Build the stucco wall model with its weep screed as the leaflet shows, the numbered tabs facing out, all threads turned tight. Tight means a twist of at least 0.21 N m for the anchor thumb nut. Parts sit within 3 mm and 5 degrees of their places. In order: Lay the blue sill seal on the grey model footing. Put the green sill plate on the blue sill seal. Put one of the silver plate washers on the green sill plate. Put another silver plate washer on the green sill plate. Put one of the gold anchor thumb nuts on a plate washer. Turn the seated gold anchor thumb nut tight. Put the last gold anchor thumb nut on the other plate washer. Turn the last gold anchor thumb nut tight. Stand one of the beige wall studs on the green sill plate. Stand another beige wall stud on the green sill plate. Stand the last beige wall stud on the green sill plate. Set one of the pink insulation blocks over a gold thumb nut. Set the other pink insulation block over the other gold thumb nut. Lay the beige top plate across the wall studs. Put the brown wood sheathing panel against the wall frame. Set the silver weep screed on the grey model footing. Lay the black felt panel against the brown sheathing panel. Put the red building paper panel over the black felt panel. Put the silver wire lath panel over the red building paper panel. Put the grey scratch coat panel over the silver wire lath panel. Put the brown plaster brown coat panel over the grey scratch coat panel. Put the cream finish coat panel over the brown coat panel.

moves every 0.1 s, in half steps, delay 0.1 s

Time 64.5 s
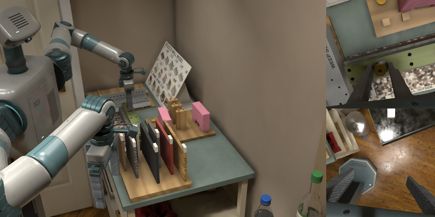C530 R455697468500600500480500402128e407643399 L449764701500600500528500404037e373665720

L496498499501344498500
L497498497500344500500e494522498
L498498499500344500500
L498498499500344500500e496518499
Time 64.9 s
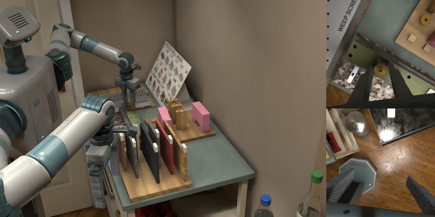C530 R455697468500600500481500402128e407643399 L449764701500600500589500454037e371668719

L497498500500344500500e494520498
L498498499501344498500
L498496499501344498500e493526496
L498498499501344498500
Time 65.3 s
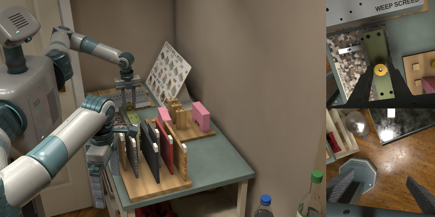C530 R455697468500600500481500402128e407643399 L449764701500600500594500534037e370671719

L498498499500344500500e493530496
L498498499500344500500
L497498500500344500500e493526496
L498498499501346498500
